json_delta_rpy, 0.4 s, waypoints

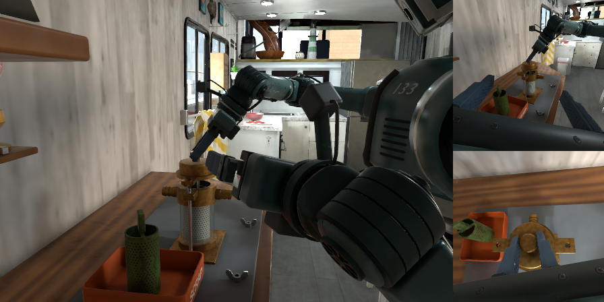R 527 -76 1149, 59 17 -79, 30 -95 2, 27. L 324 257 1208, 52 -85 -7, -83 -49 -26, 110. Base. Camera 258 666 1316, 25 -95 -20, -97 -25 0

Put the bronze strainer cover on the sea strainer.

{"right": {"position": {"x": -1.1, "y": -0.3, "z": -8.0}, "rotation": {"roll": 0.0, "pitch": -0.1, "yaw": 0.0}, "grip": 0.00}, "left": {"position": {"x": -0.5, "y": 0.1, "z": 0.1}}}
